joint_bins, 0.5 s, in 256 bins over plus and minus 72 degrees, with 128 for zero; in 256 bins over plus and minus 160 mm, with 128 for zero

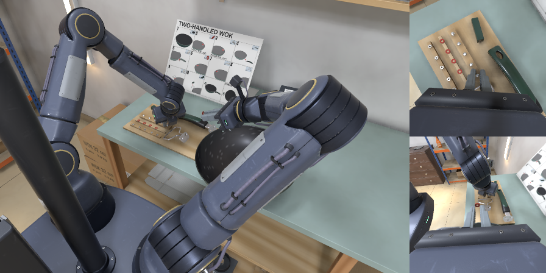R joints 17 31 25 105 38 49 69, 448 -20 200, 0 87 -49, 100 0 0, 10. L joints -3 46 12 104 -79 56 -54, 513 200 33, 28 40 -87, 82 -57 0, 10. Torso joints 529. Base. Camera -153 -374 746, 63 38 -67, 52 -85 0

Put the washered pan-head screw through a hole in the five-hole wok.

128 128 128 128 128 128 128 19 128 125 129 128 131 130 125 16 128 128 128 128
